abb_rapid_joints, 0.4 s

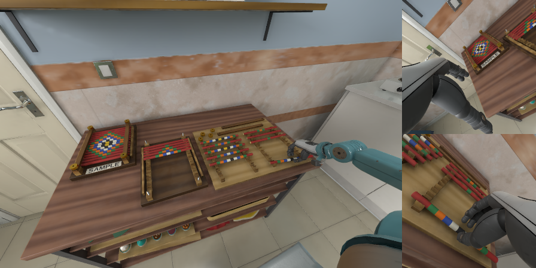R joints -42 67 33 94 70 -28 4, 387 -605 848, 13 -3 -99, 97 -19 13, 20, tips 15 29 124, 24 64 125, 6 64 125. L joints 127 93 -94 142 82 -83 50, 367 336 1105, 0 0 -100, -100 0 0, 96, tips 15 12 123, 21 -106 124, 4 -106 125. Torso joints 305. Base. Head -22 41. Camera 147 -31 1369, 70 -28 -65, -37 -93 0
T_ROB_R: MoveAbsJ [-42.3,66.8,33.1,93.6,70.4,-28.1,3.6], vmax, fine, tool0;
T_ROB_R: g_MoveTo 19.9;
T_ROB_R: Set_thumb [15.3,29.4,124.4];
T_ROB_R: Set_index [23.8,64.3,125.4];
T_ROB_R: Set_middle [6.3,64.3,125.4];
T_ROB_L: MoveAbsJ [127.1,92.6,-93.9,141.7,81.5,-83.0,49.6], vmax, fine, tool0;
T_ROB_L: g_MoveTo 96.0;
T_ROB_L: Set_thumb [15.1,12.0,123.1];
T_ROB_L: Set_index [21.2,-105.7,124.2];
T_ROB_L: Set_middle [4.1,-106.2,125.3];
Set_torso [305.4];
Set_base [0.0,0.0,0.0];
Set_head [-21.7,40.8];

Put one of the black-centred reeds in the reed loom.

T_ROB_R: MoveAbsJ [-40.4,67.1,28.9,92.0,70.2,-25.5,3.8], vmax, fine, tool0;
T_ROB_R: g_MoveTo 9.5;
T_ROB_R: Set_thumb [15.5,34.0,123.4];
T_ROB_R: Set_index [23.9,59.0,124.5];
T_ROB_R: Set_middle [6.4,59.0,124.6];
Set_base [0.0,-0.1,0.0];
Set_head [-21.6,40.8];
